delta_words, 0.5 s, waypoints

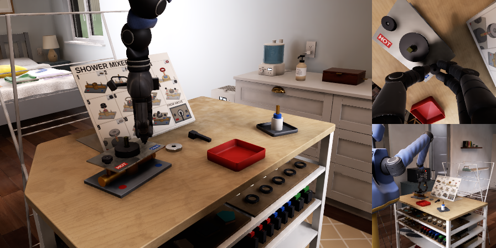R -129 317 840, -1 100 3, -12 -3 99, 12, tips 0 -19 176, 15 16 178, -15 15 177. Camera 420, -1 33 94, 100 4 0

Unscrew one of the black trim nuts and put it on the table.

R right 20 up 28 away 10 cw 9 close 12t500512495i500488496m500492497
